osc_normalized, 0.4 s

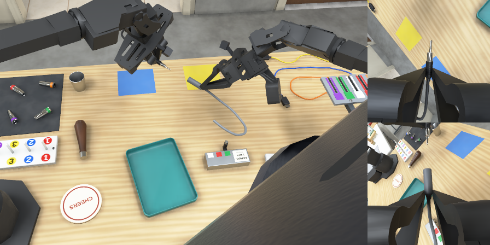R 346 11 1029, -10 70 -71, 83 -33 -45, 11. L 405 136 1048, 39 -12 -91, -76 52 -39, 9. Camera -139 69 1561, 58 -2 -81, 4 -100 5

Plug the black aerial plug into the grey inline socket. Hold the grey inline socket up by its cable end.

[-0.003, 0.018, 0.040, 0.001, 0.012, -0.019, 0.96, -0.074, -0.165, 0.030, 0.020, -0.031, 0.098, 1.00]
